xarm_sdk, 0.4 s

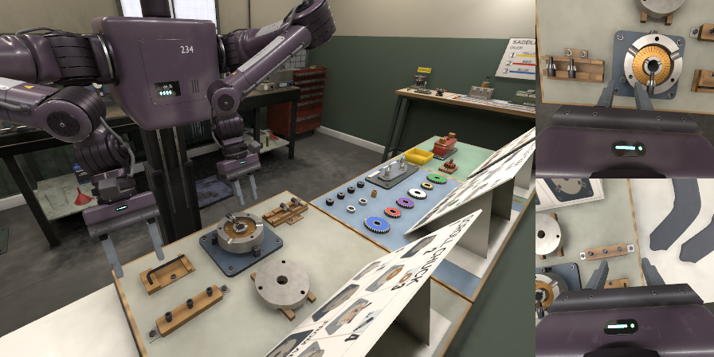R 450 -250 1002, 47 -3 -88, -7 -100 0, 60. L 355 60 964, 35 1 -94, 0 -100 -1, 34. Base. Camera 859 -283 1375, -67 55 -49, 63 77 1
right.set_servo_cartesian([450.2, -249.6, 1002.0, 180.0, -28.0, -3.8])
right.set_gripper_position(464)
left.set_servo_cartesian([355.4, 60.3, 963.5, -179.5, -20.4, 0.0])
left.set_gripper_position(266)
base.move(0.0, 0.0, 0.0)

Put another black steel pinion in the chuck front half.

right.set_servo_cartesian([450.1, -249.7, 1002.1, 179.9, -28.0, -3.8])
left.set_servo_cartesian([362.6, 148.4, 954.4, -179.6, -8.1, 0.1])
base.move(-0.1, 0.1, 0.0)
